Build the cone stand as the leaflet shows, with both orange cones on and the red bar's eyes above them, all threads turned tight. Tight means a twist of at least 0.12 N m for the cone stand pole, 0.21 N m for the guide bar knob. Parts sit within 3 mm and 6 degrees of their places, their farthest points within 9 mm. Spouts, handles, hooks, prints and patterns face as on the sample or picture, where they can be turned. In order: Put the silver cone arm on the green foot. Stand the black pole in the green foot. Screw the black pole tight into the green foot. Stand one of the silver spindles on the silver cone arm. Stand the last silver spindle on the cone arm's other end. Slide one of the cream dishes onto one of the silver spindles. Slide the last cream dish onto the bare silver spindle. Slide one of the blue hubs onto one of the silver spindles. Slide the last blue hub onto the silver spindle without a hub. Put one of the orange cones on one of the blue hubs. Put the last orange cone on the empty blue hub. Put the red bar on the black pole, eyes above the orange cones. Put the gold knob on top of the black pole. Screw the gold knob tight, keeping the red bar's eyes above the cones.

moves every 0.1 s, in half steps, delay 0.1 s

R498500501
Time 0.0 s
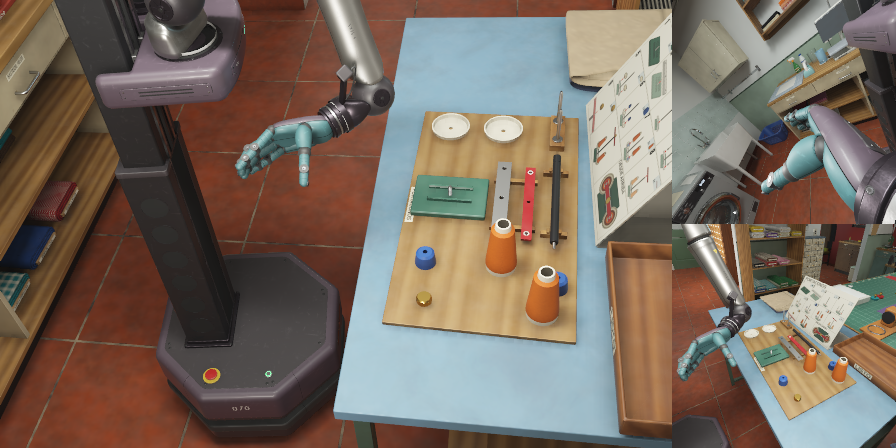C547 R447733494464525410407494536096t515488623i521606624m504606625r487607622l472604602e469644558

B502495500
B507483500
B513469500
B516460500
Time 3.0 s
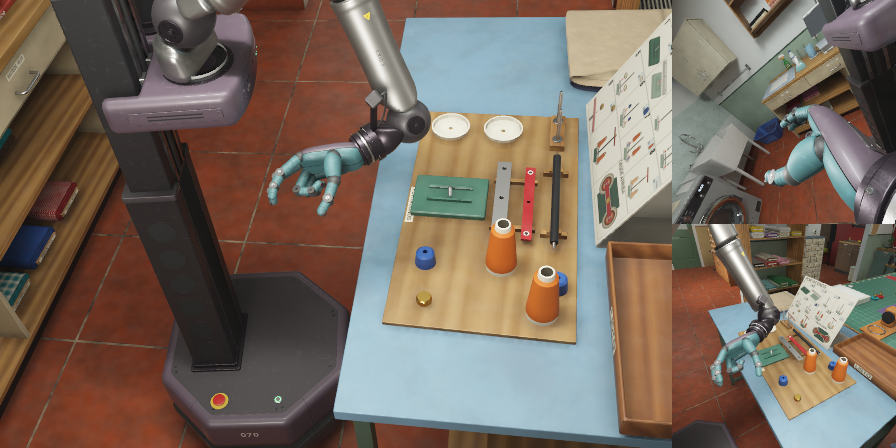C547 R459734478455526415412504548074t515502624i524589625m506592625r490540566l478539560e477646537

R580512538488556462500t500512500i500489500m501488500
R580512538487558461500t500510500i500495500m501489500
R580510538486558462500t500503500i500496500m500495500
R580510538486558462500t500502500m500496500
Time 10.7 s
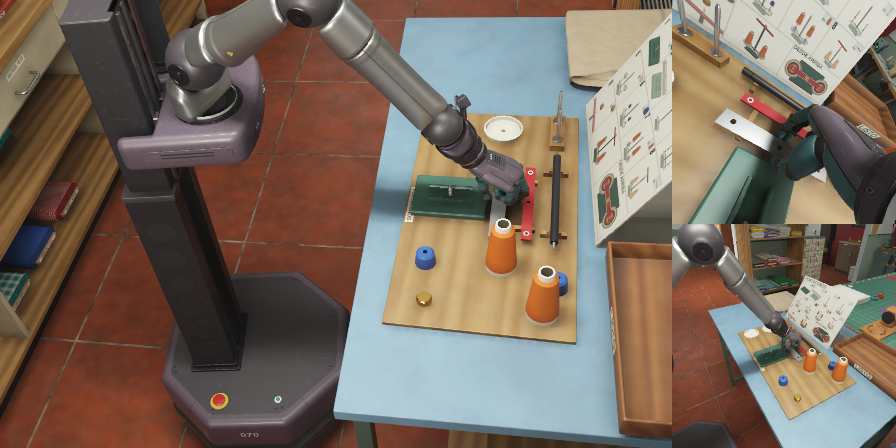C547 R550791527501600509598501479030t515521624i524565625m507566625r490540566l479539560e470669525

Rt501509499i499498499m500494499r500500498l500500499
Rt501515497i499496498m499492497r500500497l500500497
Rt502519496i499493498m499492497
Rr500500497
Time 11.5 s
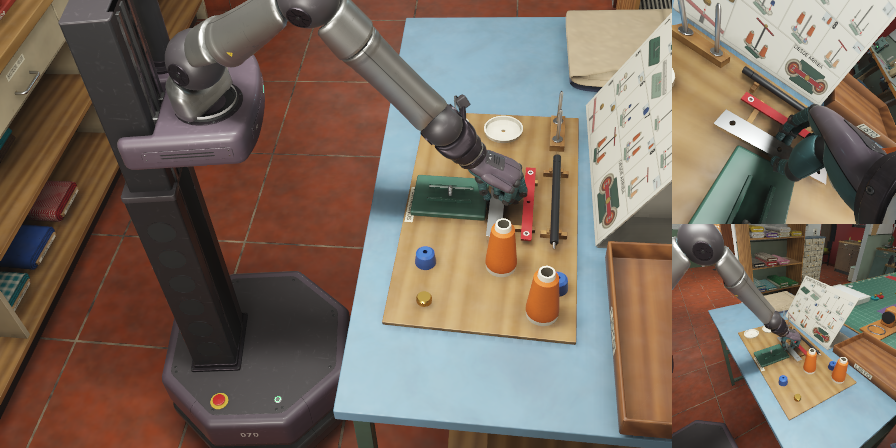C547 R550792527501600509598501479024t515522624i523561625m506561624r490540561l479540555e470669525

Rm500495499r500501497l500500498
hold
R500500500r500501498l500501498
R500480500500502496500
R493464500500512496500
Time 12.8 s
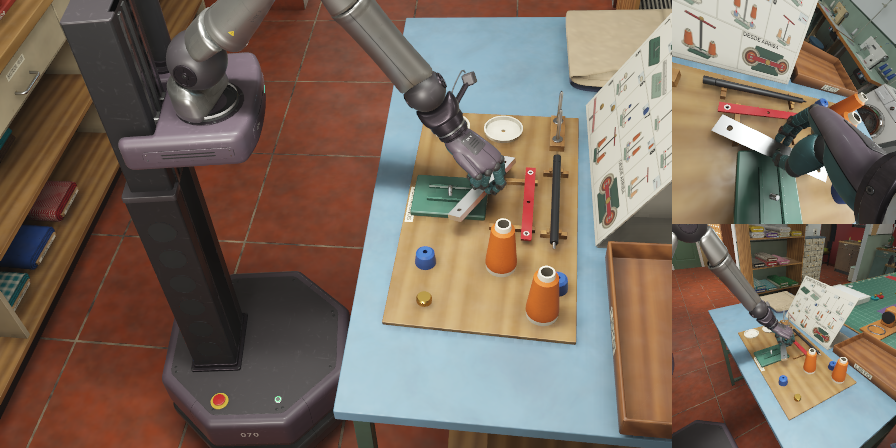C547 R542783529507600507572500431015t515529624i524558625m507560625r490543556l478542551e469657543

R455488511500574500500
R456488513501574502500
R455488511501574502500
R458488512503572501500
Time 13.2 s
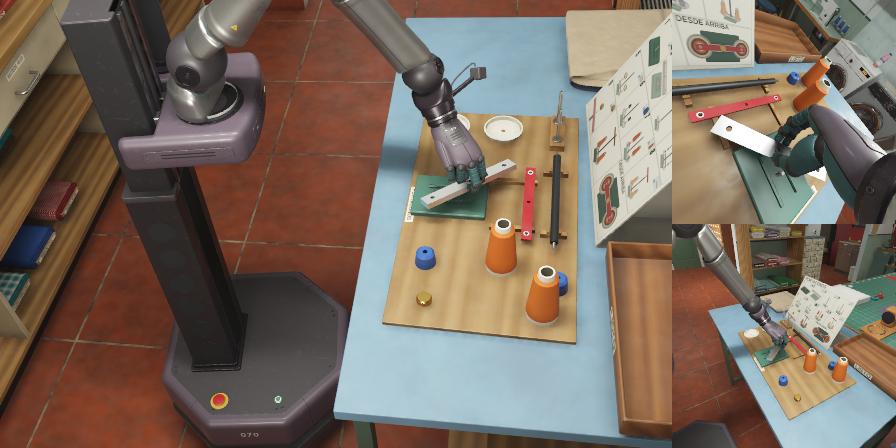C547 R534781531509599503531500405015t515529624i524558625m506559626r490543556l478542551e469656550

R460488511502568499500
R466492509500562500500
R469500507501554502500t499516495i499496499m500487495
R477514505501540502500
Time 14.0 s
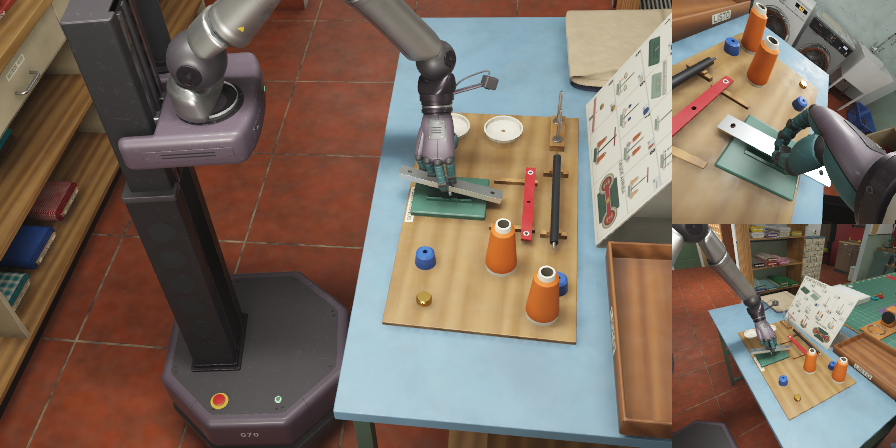C547 R525783533510599499479501402009t517531624i522548622m508561627r490543556l478542551e473660552

R499502498
hold
hold
R497500499497502499500
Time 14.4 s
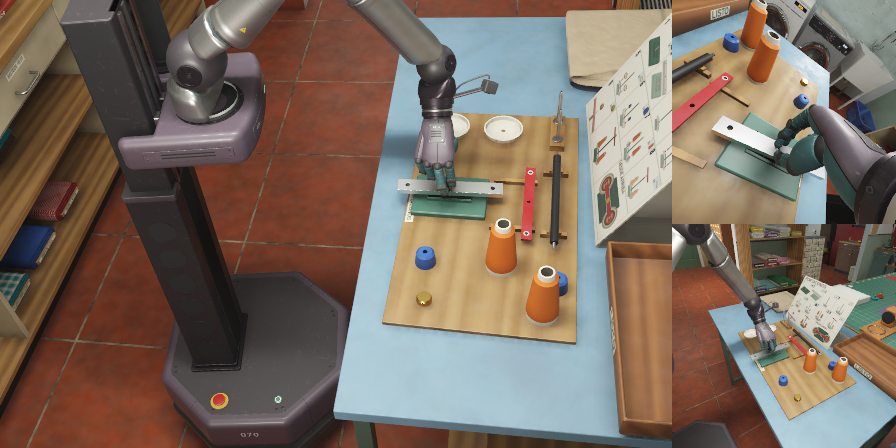C547 R525785533510599499479501402008t514532624i522548622m508560627r490543556l478542551e474661552

R498500501494504499500
R497502502492506498500
R497504502491508496500
R497506502491506496500
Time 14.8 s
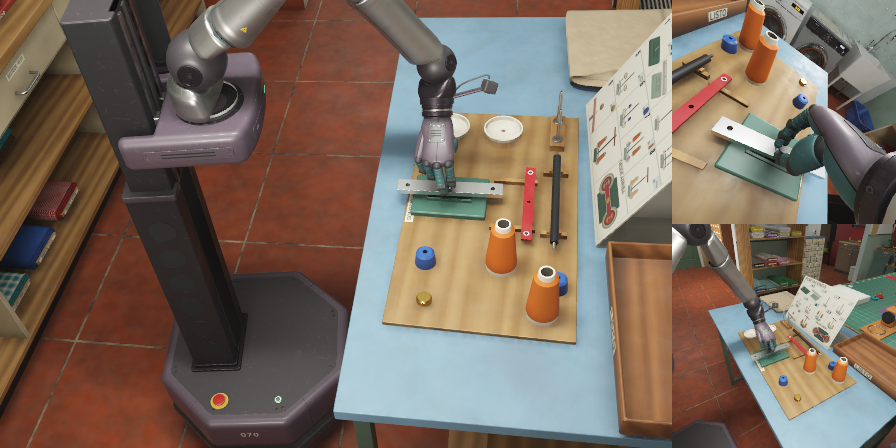C547 R525785533510599496477499403008t514532624i522548622m508560627r490543556l478542551e475662553

R497506502492504498500
R498504501493502497500
R498504501
R498506501496500498500
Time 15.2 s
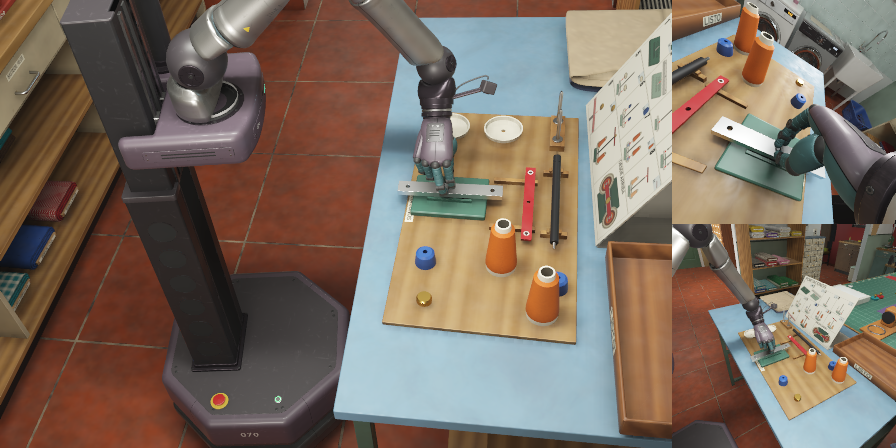C547 R525787533512599491474495404007t514532624i522548622m508561627r490543556l478542551e477663556

R497506502494500499500
hold
hold
R497498499
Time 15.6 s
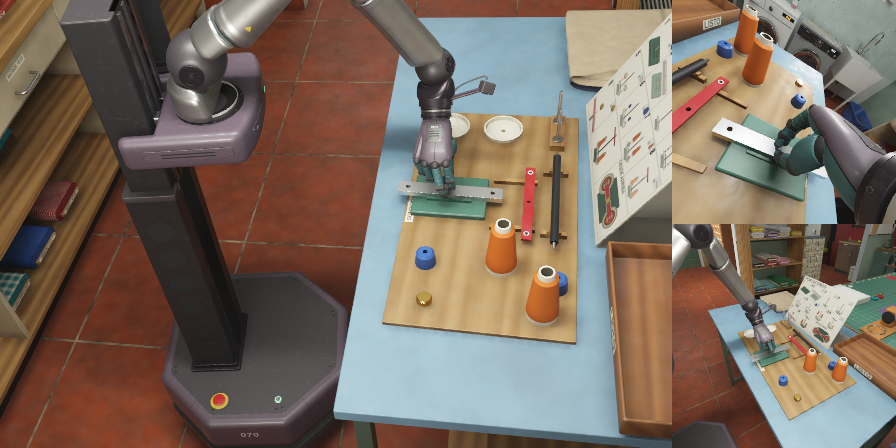C547 R525787533513598488474492404007t514532624i522549622m508561627r490543556l478542551e478664557

R497498499503500501500
hold
hold
hold
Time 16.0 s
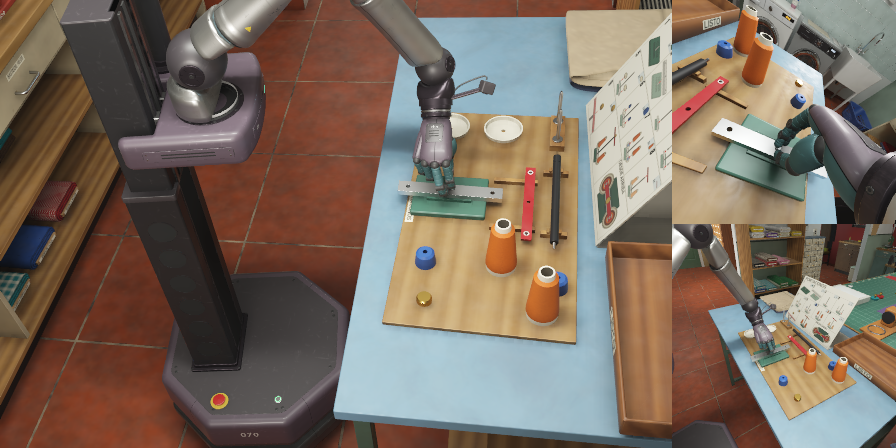C547 R525787534513599489474493404007t514532624i522549622m508561627r490543556l478542551e477664557

hold
R499500498m498489494
R499502498t502509497i501506501m498494495r500499502l501499501
Rt501497500i502517503m499505498r500499503l501497503
R497500499t501489501i503522503m500512499r500498508l501498505
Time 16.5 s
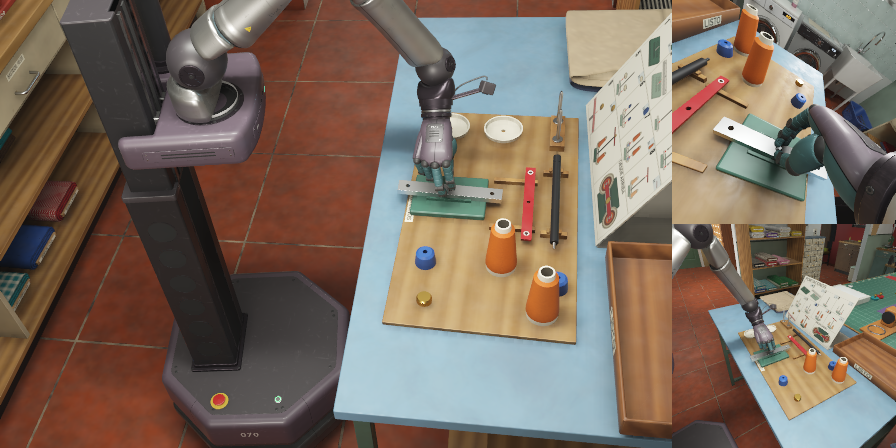C547 R525788534513599489474493404009t514533624i522551623m506561626r490542557l478542552e477664557

Rt501487501i501519502m500513500r500499505
R497494499i500510500m500509500l500499503
R497478499t500496500m500503500r500500502l500500502
R499462498
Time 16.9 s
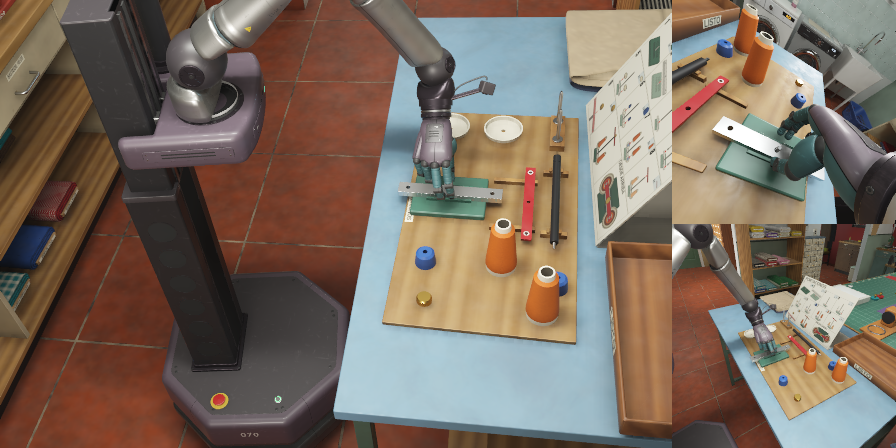C547 R525787534513599489474493404038t515520624i524573625m506574625r490540563l478539557e477664557

R499464498r500500502l500500502
Rr500500502
hold
Rl501500501
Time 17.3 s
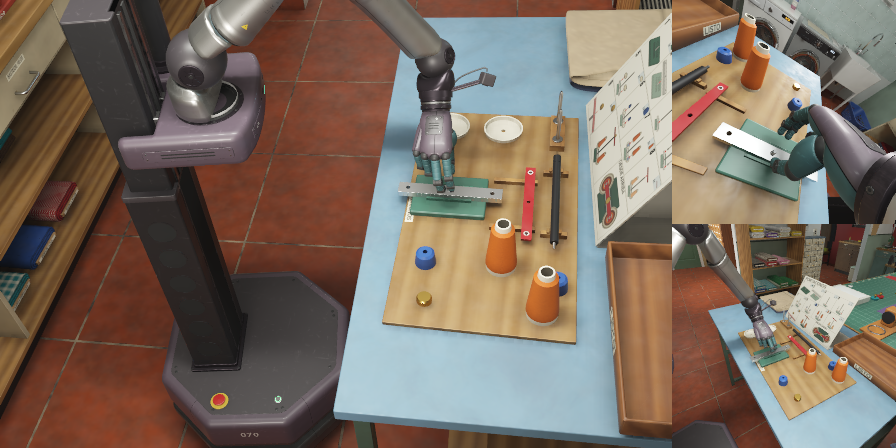C547 R525782534513599489474493404038t515520624i524573625m507574625r490540565l478539559e475661556

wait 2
R518478496502496499500t500502500m500499500
R541460491502488499500t501508499i499497500m500496499r500500499l500500499
R557460486503470498500t500503500i500499500m500498500r500499500l500500501
R562474483503452498500t501508499i500496500m500496499r500500499l500500499
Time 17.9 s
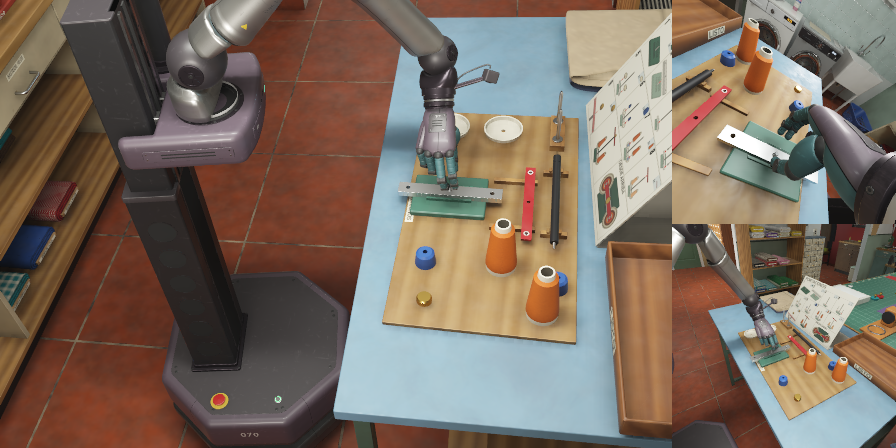C547 R528780533513599490476493403035t515523624i524573625m506572625r490540566l479539559e474660556

R565488483505438497500t499500500i500499500m500499500r500500501l500500501
R567492482507432496500t500507499i500496500m500496499r500500499l500500499
R567494482507430496500t499497500i500499500m500500501r500500501l500500501
R568494481507428496500t500497501
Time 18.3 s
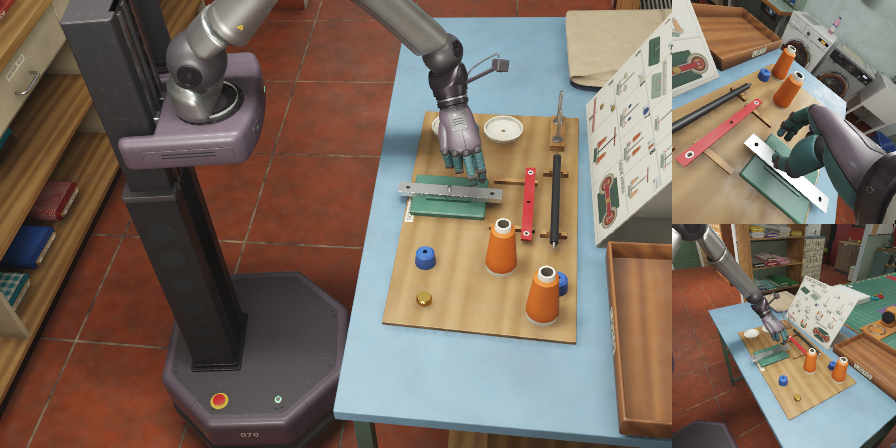C547 R539777531516599497507496400027t515527624i524569625m506569625r490540566l478539559e472658552

R568496481506428494500i500501500
R568496481506428494500l501500500
R568496481507430496500
R568496484507428496500
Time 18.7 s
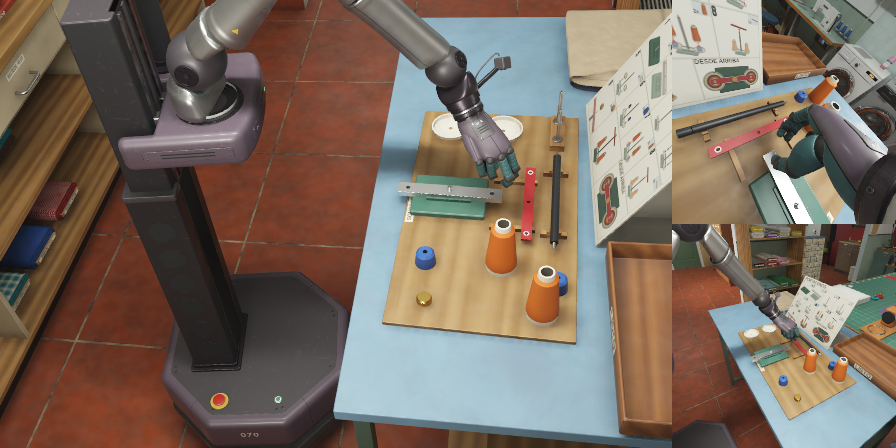C547 R551776528517598508546499411030t515525625i524569625m507569626r490540566l478539560e470658545

R569496483508428495500
R570498485508428495500
R569496483507432493500e473598328
R568494481506434494500e464636313
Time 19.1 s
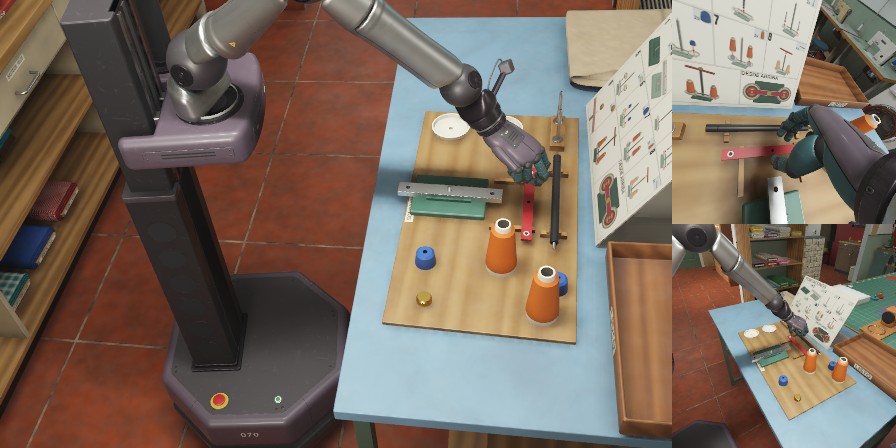C547 R563776526512598518578502438030t515524625i524569625m506569626r490540566l479539560e469664530

R562494478507440493500e465656333
R556500480507446493500e478658377
R537522484506462494500e492628427
R520542495504478495500
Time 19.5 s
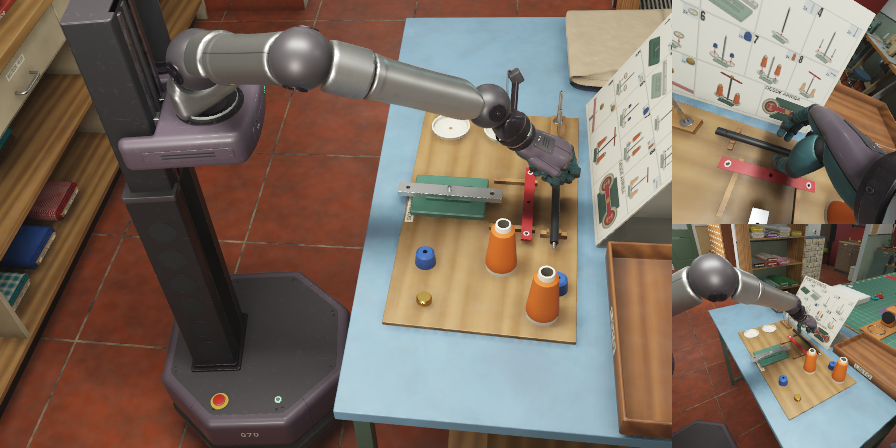C547 R574776524507597525595501469030t515524625i524569625m506569626r490540566l479539560e465687503

R507540500
R501524502
R498508501
hold
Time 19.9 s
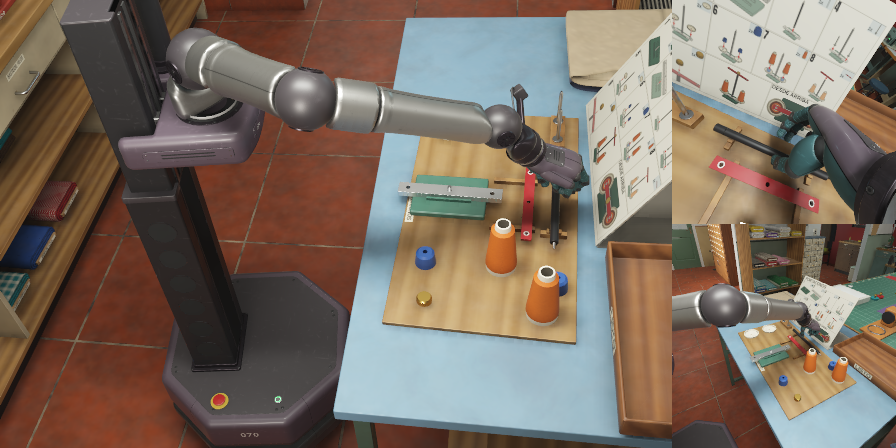C547 R576782523506596527598500479030t515524625i524569625m506569626r490540566l479539560e465698498

hold
hold
R499512503498500501500
R499528506
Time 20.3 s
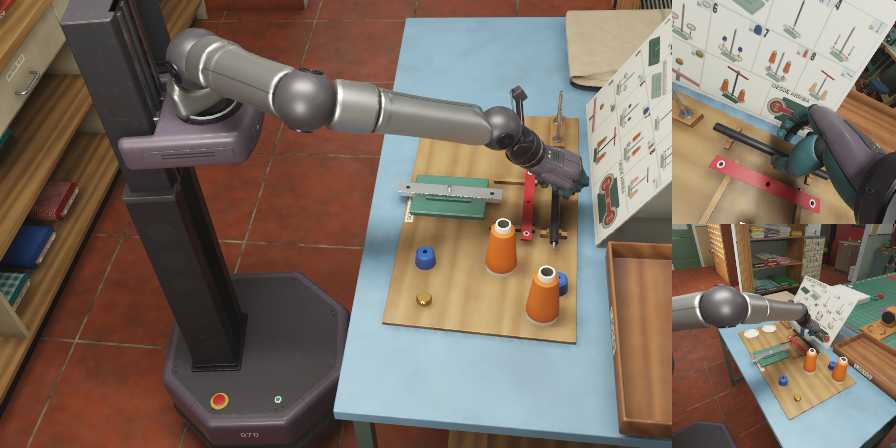C547 R576782523506596527598500479030t515524625i524569625m506569626r490540566l479539560e465699498

R499540506
R499542506
R499536506
R498528504
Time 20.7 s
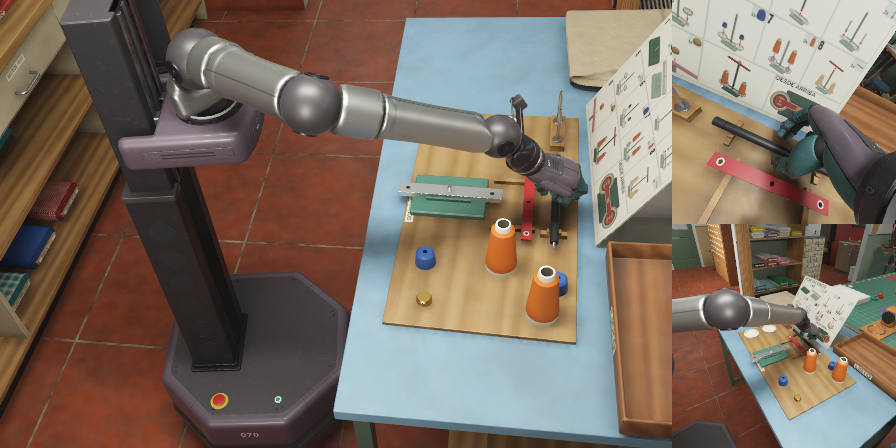C547 R577789523506596527598500479030t515524625i524569625m506569626r490540566l479539560e467701499

R497518502
R498508501
hold
hold
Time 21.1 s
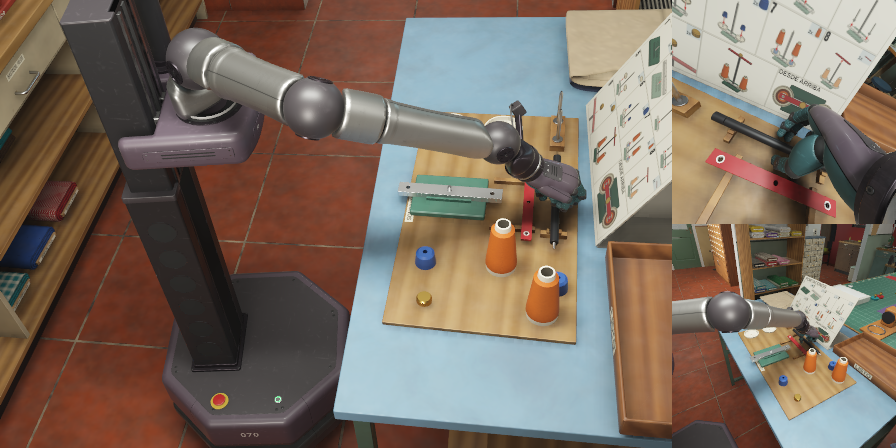C547 R576792524506596527598500479030t515524625i524569625m506569626r490540566l479539560e468704499

hold
Rt500506500i500496501m500494500
Ri500496501
Rt500506500i500495500m500494500
Rt500505499i500492499m500494499
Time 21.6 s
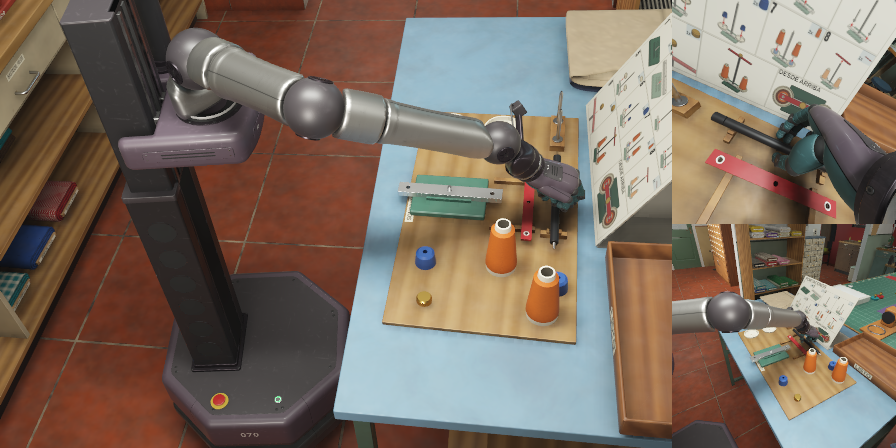C547 R577792524506596527598500479021t515529625i524566626m506564626r490540566l479539560e468704499

Rt500505500m500494500
Rt500505500i500494500m500494500
Rt500500499i500499500m500499500
Rt501507498i499497499m499497498r500500499l500500499
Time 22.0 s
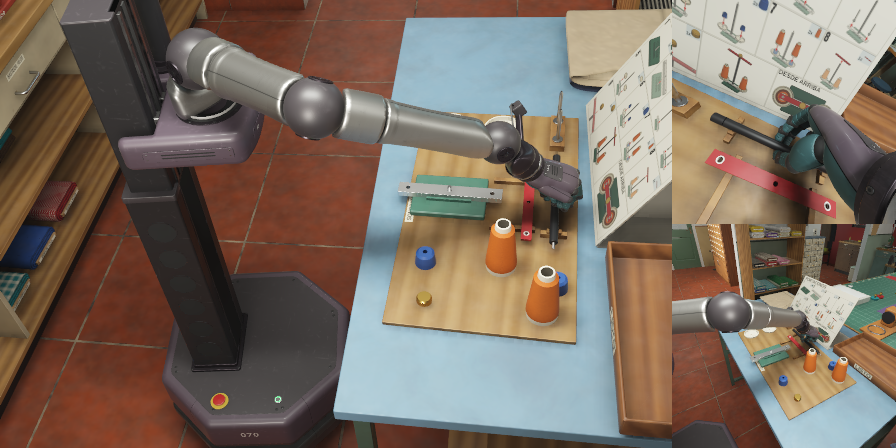C547 R577792524506596527598500479013t515532625i524560626m507560626r490540566l479539560e468704499

Rt501514495i499494497m499494496r500500497l500500497
Rt502519494i498492497m499492496
Rr500500497
Rt502518494i499492498m500492497r500500497l501501498
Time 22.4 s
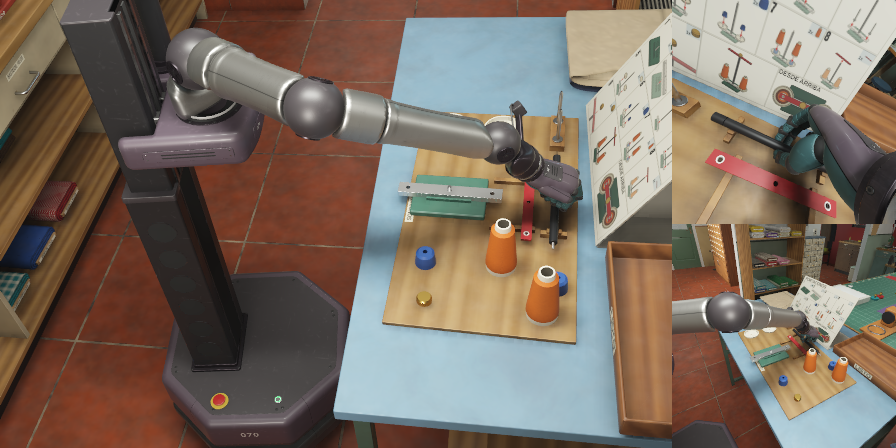C547 R577792524506596527598500479011t515534624i523559625m506559625r490540564l479539557e468704499

Ri499491497m500491496l501501498
Rr500500497l501501498
Rr500500497l500500498
hold
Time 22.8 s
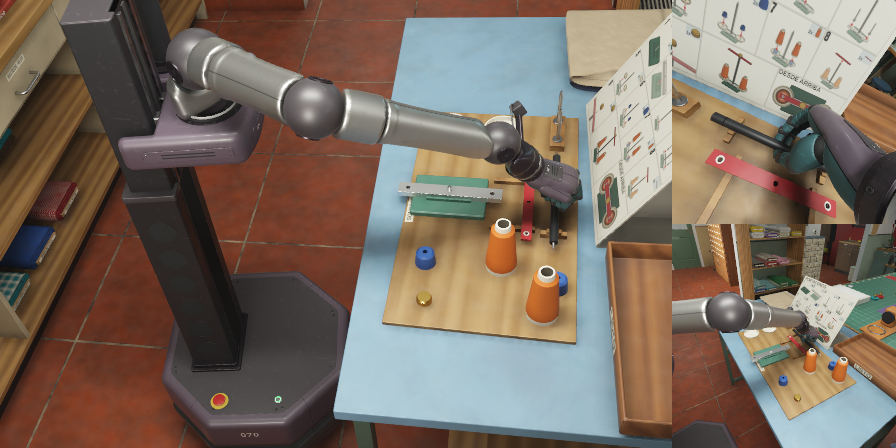C547 R577792524506596527598500479011t515534624i524559625m506559625r490540560l479540554e468704499

Rr500501497l500500498
R498488501
R497468502
R490442504493498500500r500501499l500501499
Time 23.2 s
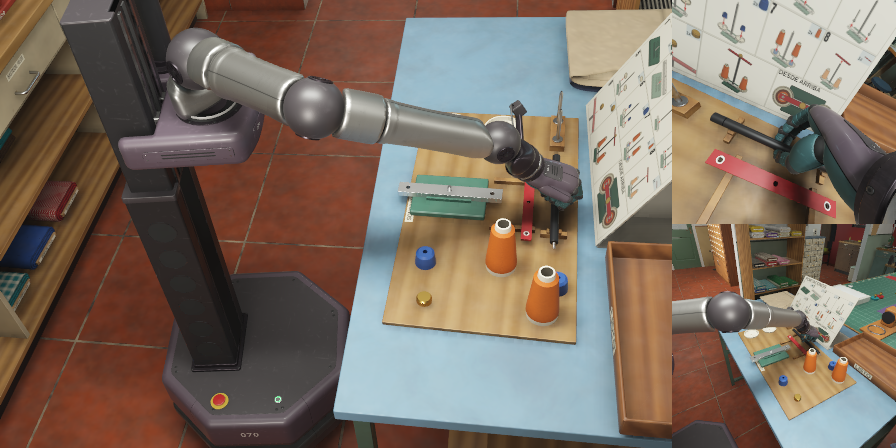C547 R577791524506596527598500479011t515534624i524559625m506559625r490541557l479540552e468704499

R481418507484496501500
R465412515469494503500e492376545
R445424522453492503500r499501499l500501499e498346581
R430438527439490505500e502336614
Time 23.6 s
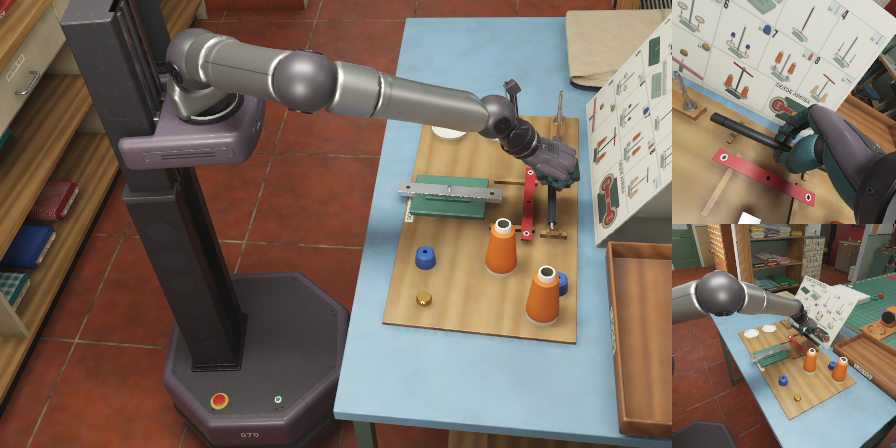C547 R573779525505599516598499481011t515534624i524559625m506559625r490542557l478541552e466692501

R421448528434490503500e500352629
R420450526431490503500
R419454524431490503500
R420456523431488503500
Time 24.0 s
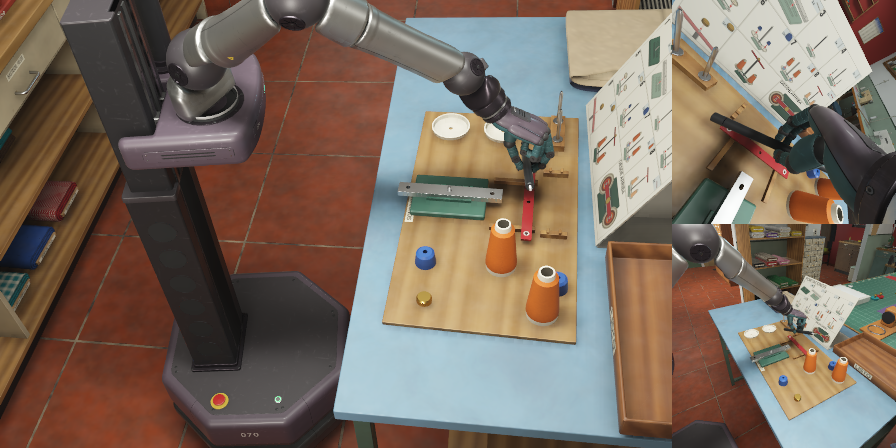C547 R560771528503598479599495488011t515534624i524559625m506559625r490542556l478542551e465666521

R421458525429488504500
R421458525429490504500
R420458526429490504500
R420460526429490504500e502478564
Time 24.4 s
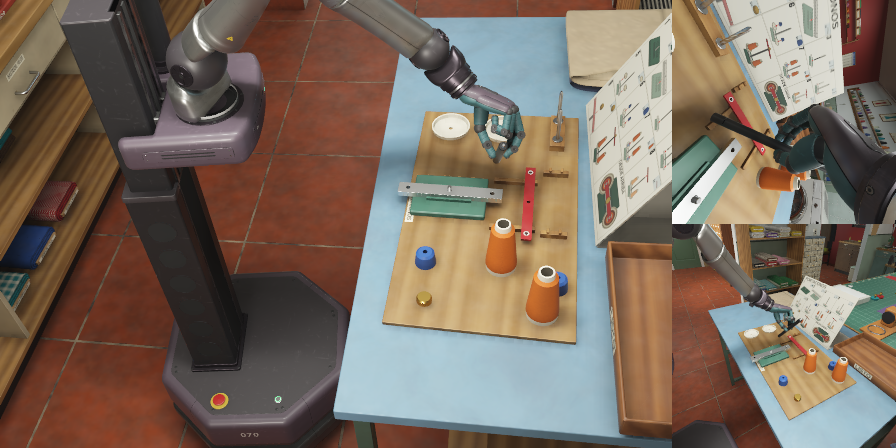C547 R547763531504582442600493497011t515534624i524559625m506559625r490542556l478542551e463655536

R419462525430488505500
R422464522432488504500
R427466519437490504500
R435476517443492503500
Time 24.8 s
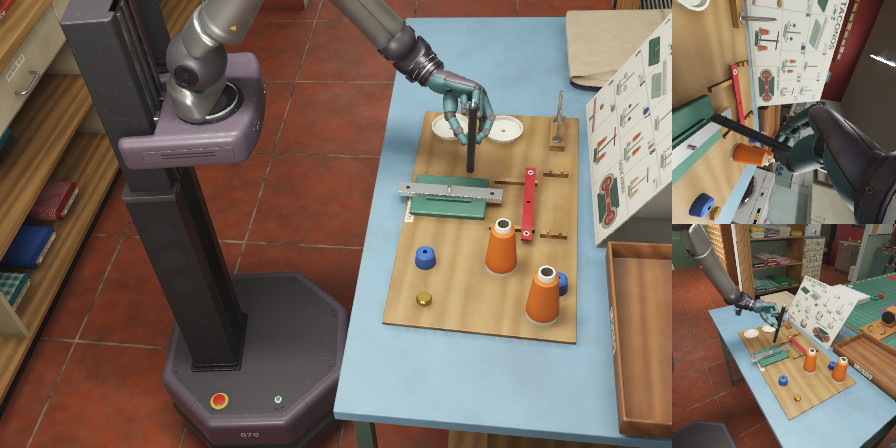C547 R533755534508549413600496507011t515534624i524559625m506559625r490542556l478542551e464652549

R443488514453494503500
R457506510464496503500
R474524504479498501500
R487530501
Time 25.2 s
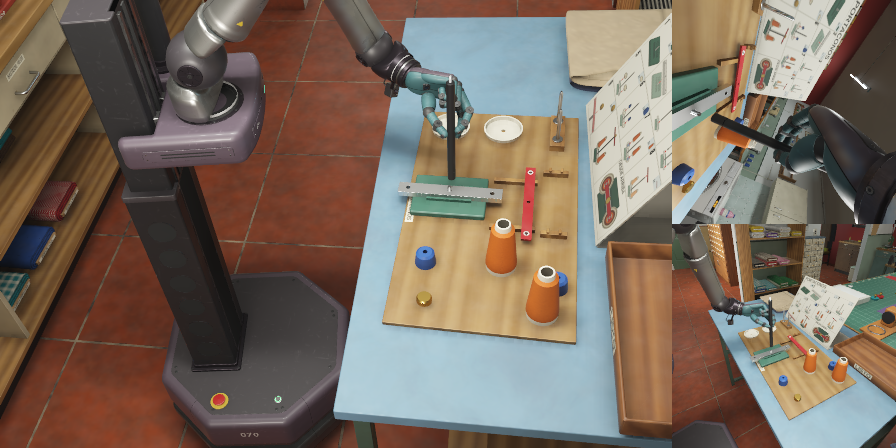C547 R526754536510530405599500510010t515534624i524559625m506559625r490542556l478542551e468654555

hold
hold
hold
hold
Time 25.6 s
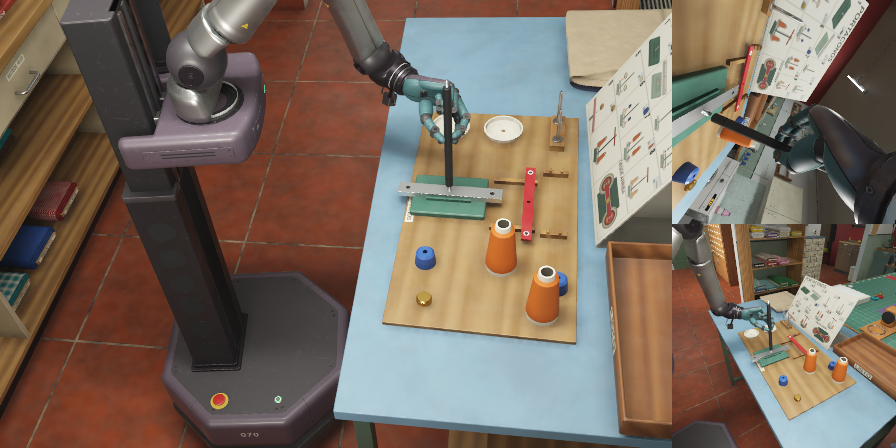C547 R525757536510527404599500510010t515534624i524559625m506559625r490542556l478542551e472658556

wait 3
R499500498
hold
hold
R499498498
R499498498502500499500
R499500498503500501500t501518493r500501500
R499504498
R499508498
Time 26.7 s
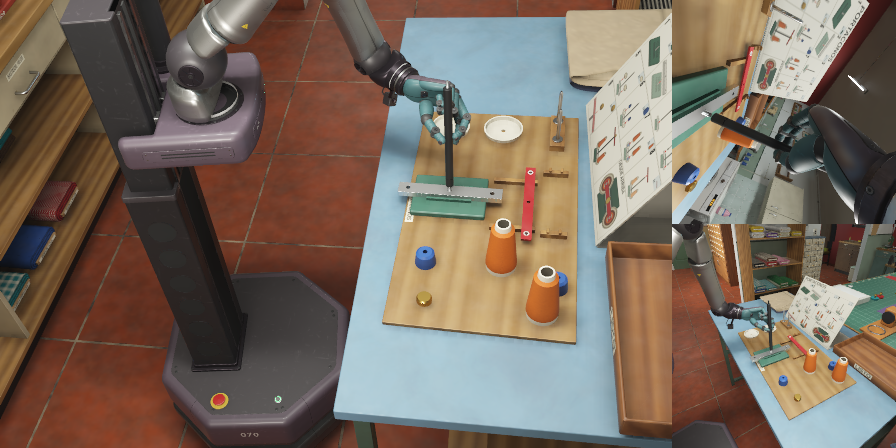C547 R525757536510528405599500510010t515534624i524559625m506559625r490542556l478542551e472658556

R499510498
R499510498
R497508499
R497508499
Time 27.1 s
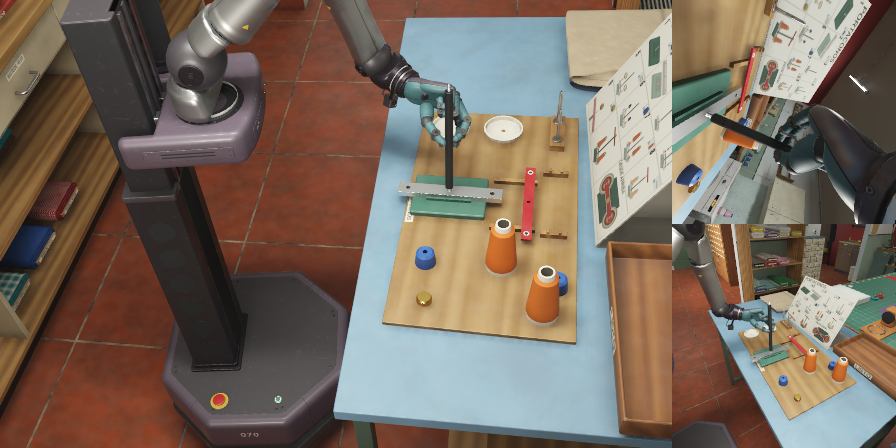C547 R526759535510529405599500510010t515534624i524559625m506559625r490543556l478542551e473659556

R497510499e510512494
hold
R497498499
hold
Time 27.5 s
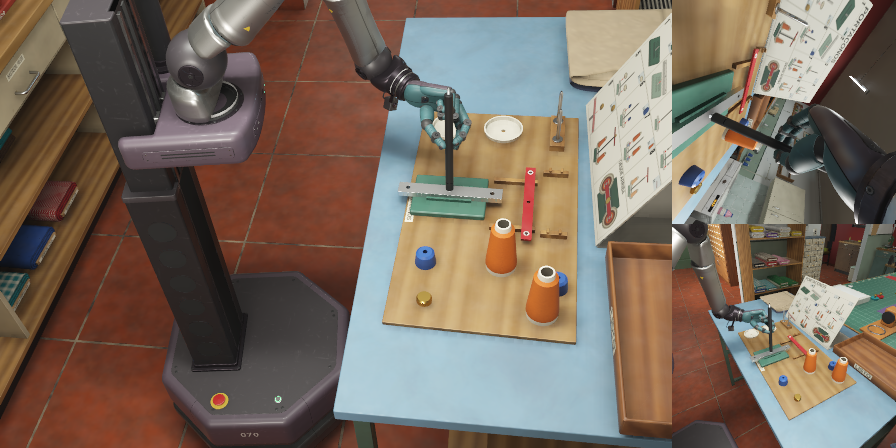C547 R526761535510528405599500510010t515534624i524559625m506559625r490543556l478542551e474660555

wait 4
Rt501515495i499492498m500492497
Rt500507498i499496499m500497499
Rt500499500i500501500m500501500
Rt500497500i500502500m500502500
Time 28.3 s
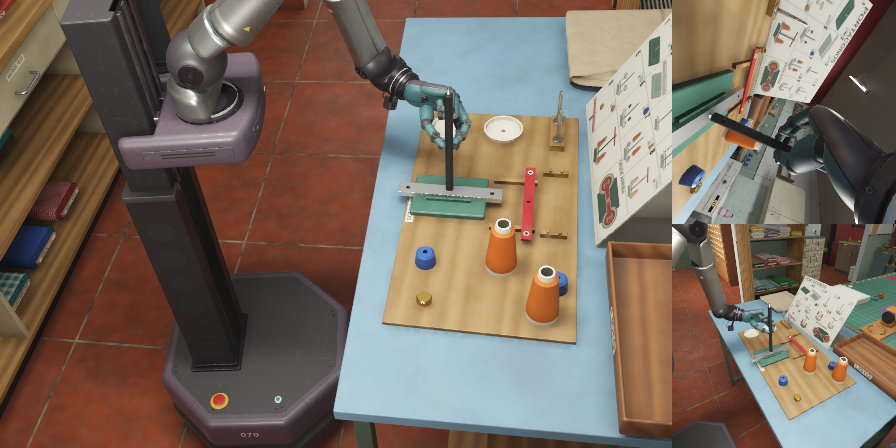C547 R525760535510529405599500510011t515533624i524560626m507560626r490543556l478542551e474660555

Rt500496500i500504500m500504500
Rt500492500i500509500m500509500r500499502l500499501
Rr500500504l501498505
Ri500505500r500499504l500499503
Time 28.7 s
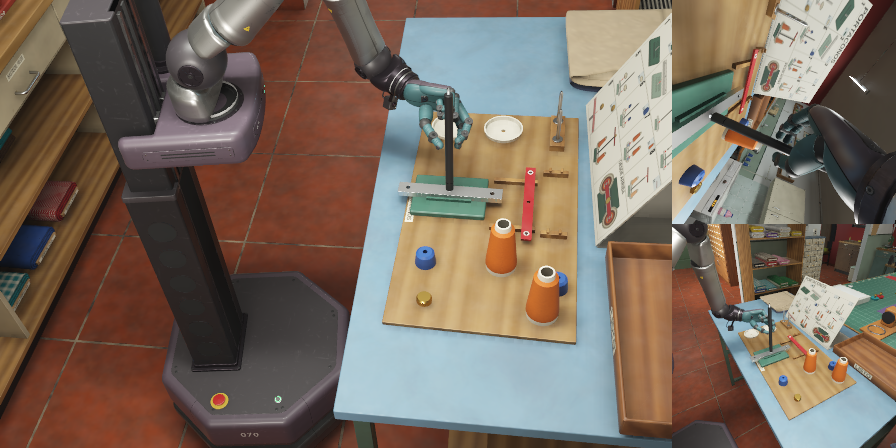C547 R525760535510529405599500510024t515527624i524566626m507566626r490542557l478542552e474660555

Rr500498506l501498505
Rr500498505l501499504
Rr500499504
Rr500500502
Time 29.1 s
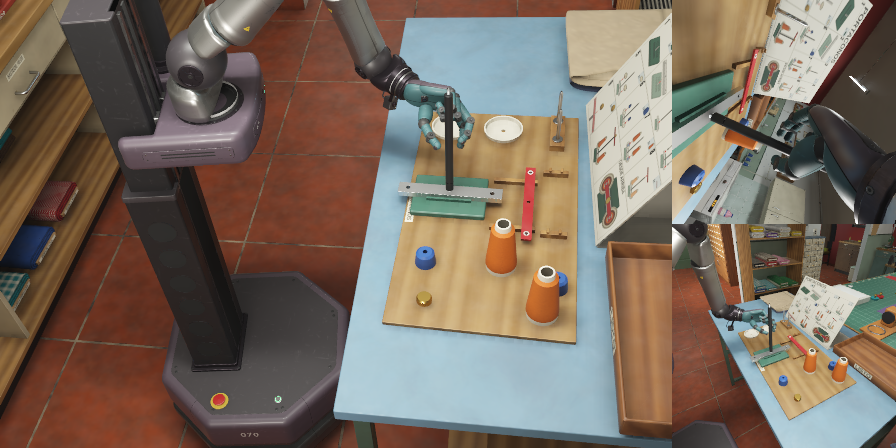C547 R525760535510529405599500510031t515524624i524569626m507570626r490540564l479539558e474660555

Rr500500502l500500502
R496494509
R496488524
R495472541
R494458551
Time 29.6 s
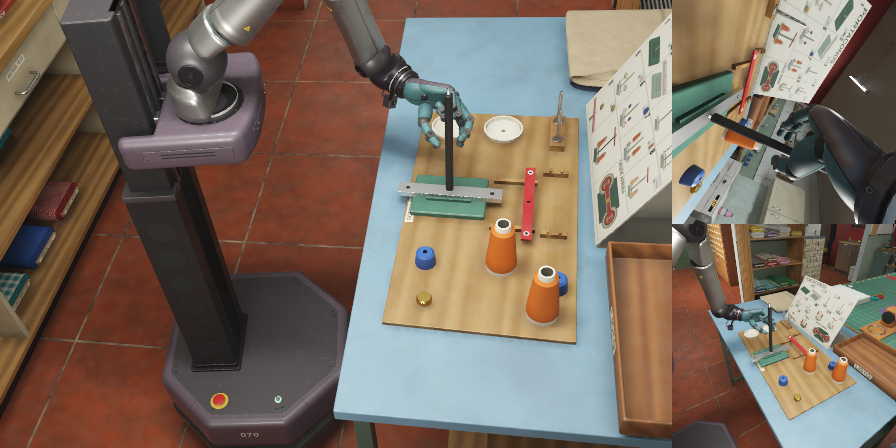C547 R525759538510529405599500510031t515524624i524569626m507570626r490540566l478539560e473659557

R492444552
R492436547
R493448535
hold
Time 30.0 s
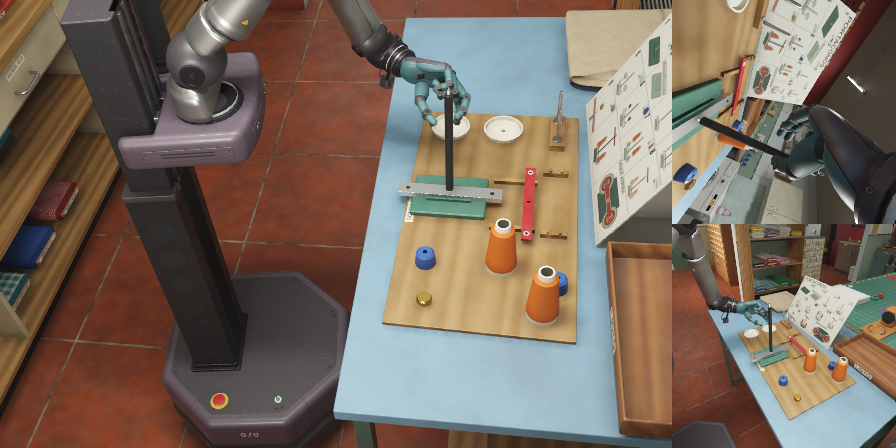C547 R524752545510529405599500510031t515524624i524569626m507570626r490540566l478539560e468654560

R497488507
hold
hold
hold
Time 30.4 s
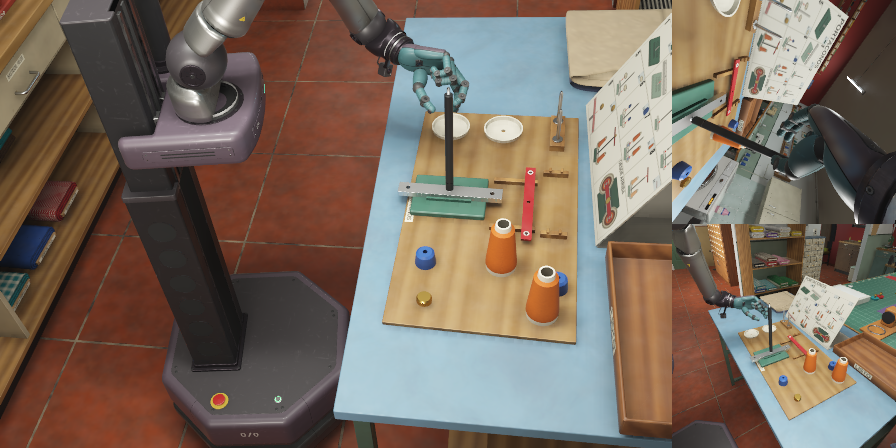C547 R524748548510529405599500510031t515524624i524569626m507570626r490540566l478539560e466652560

Rt500498501i500503501m500498499
Rt500489502i498513502m499487491
Rt500477502i496526501m498478475
Rt500470499i493530498m499477458
Rt500474497i493523496m499487464
hold
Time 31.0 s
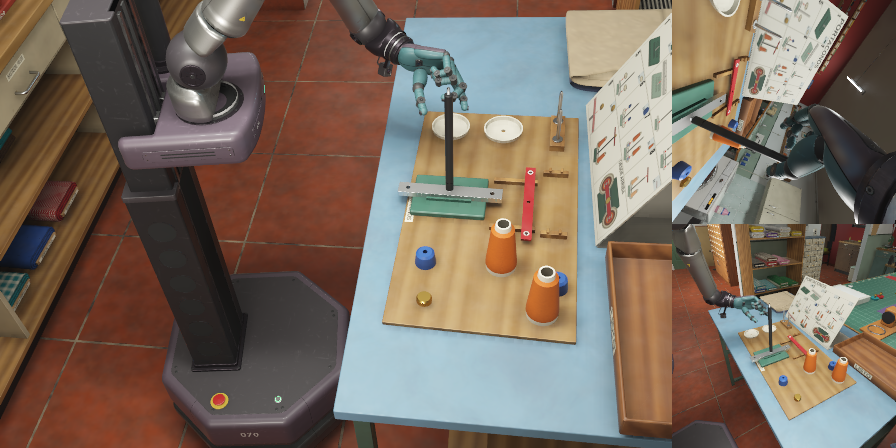C547 R524748548510529405599500510053t515503626i521593627m505548600r490540566l478539560e466652560

Rm501500490
hold
Rm501500496
Re494494520
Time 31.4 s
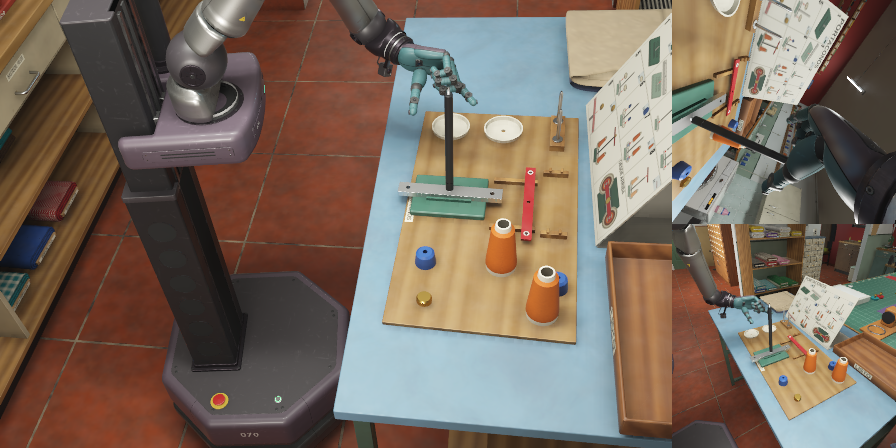C547 R524748548510529405599500510072t515488623i515605624m506544576r490540566l478539560e466652560

Re485488547
Re477484569
Re473484578
Re471488579
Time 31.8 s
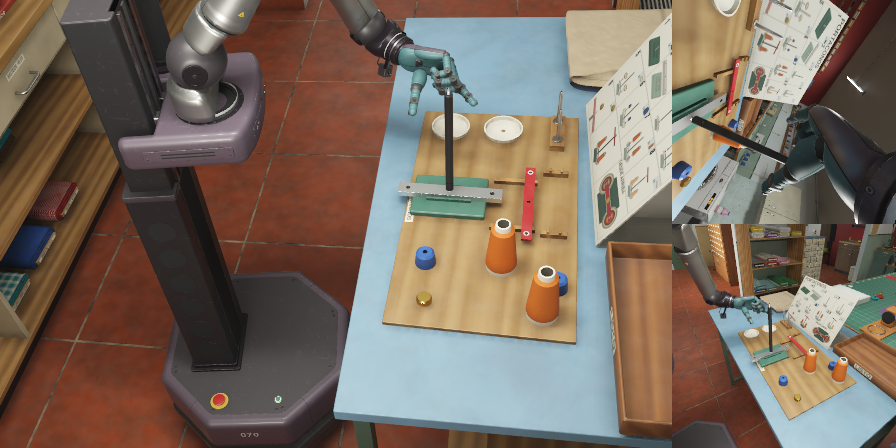C547 R524748548510529405599500510072t515488623i515605624m506543575r490540566l478539560e464650567

Re471492579
Re470496580
Re470500580
Re470504580
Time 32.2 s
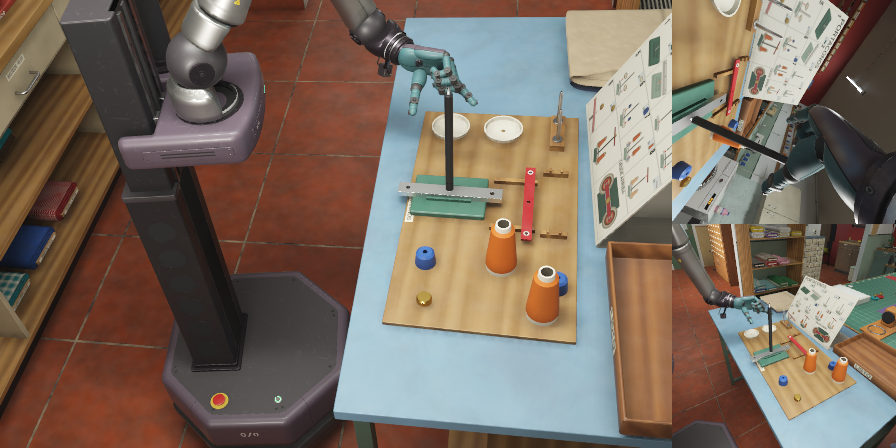C547 R524748548510529405599500510072t515488623i515605624m506543575r490540566l478539560e459649580

Re469508578
Re469512578
Re468518581
Re466522582
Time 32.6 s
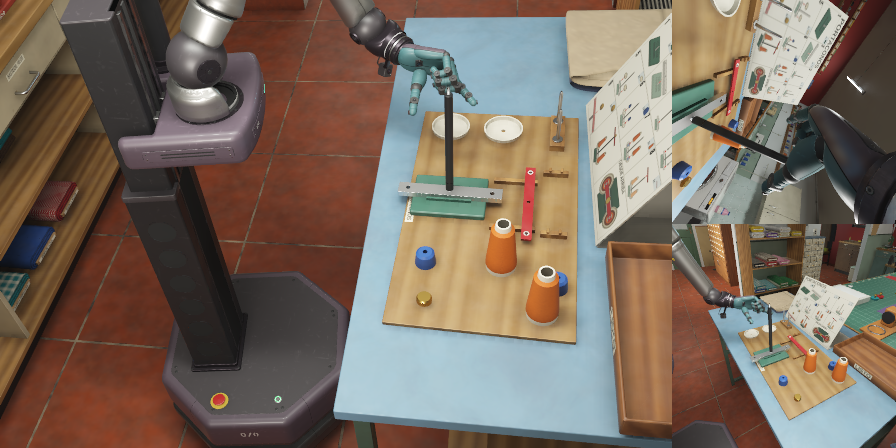C547 R524748548510529405599500510072t515488623i515605624m506543575r490540566l478539560e454650593

Re466528585
Re464534586
Re462540587
Re460548588
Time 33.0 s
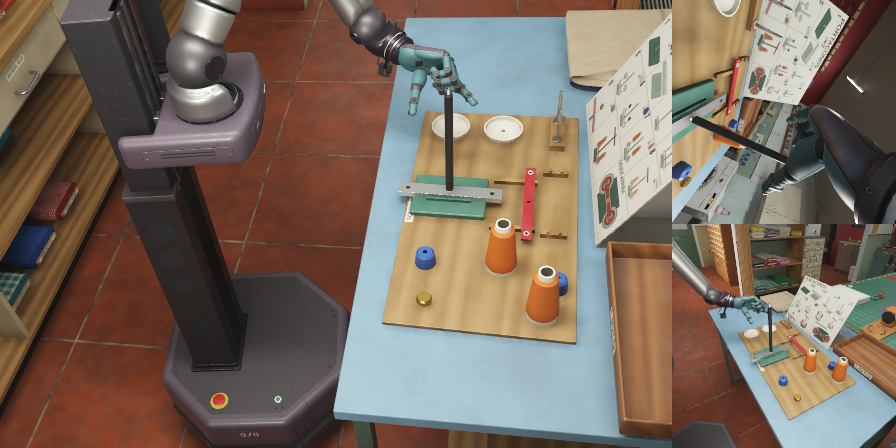C547 R524748548510529405599500510072t515488623i515605624m506543575r490540566l478539560e448654607

Re459556586
Re459564586
Re458572585
Re457580583
